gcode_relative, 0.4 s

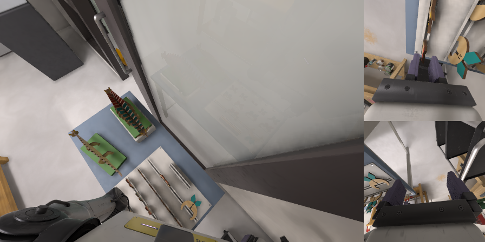R -23 -370 184, -30 7 -95, -62 -77 14, 94. L -195 27 90, -16 11 -98, 82 -54 -20, 24. Camera 215 13 920, 36 9 -93, 24 -97 0

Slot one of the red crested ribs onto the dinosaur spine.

T2 G91 G1 X-3.6 Y4.5 Z-25.9 A-0.6 B0.4 C0.0 S23.9
